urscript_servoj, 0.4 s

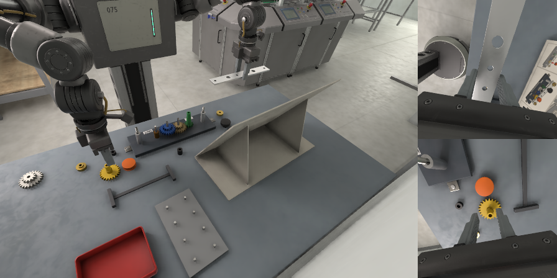R joints 113 28 -123 99 -65 17 -111, 546 -242 921, 0 1 -100, 100 1 0, 34. L joints 129 47 -122 127 -74 20 75, 427 327 998, 0 0 -100, 100 0 0, 39. Torso joints 681. Base. Camera 1010 -214 1401, -57 40 -71, 52 85 6
servoj([1.9730, 0.4825, -2.1431, 1.7303, -1.1376, 0.2925, -1.9415]) # right
rq_move(175) # right
servoj([2.2589, 0.8286, -2.1216, 2.2092, -1.2909, 0.3456, 1.3003]) # left
rq_move(164) # left
set_torso([0.681])
set_base([0.000, 0.000, 0.0000])

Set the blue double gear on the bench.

servoj([2.0204, 0.3435, -2.0528, 1.8086, -1.1550, 0.3325, -1.8129]) # right
rq_move(154) # right
servoj([2.2618, 0.8286, -2.1204, 2.2106, -1.2920, 0.3479, 1.3016]) # left
rq_move(188) # left
set_base([0.000, 0.000, 0.0003])
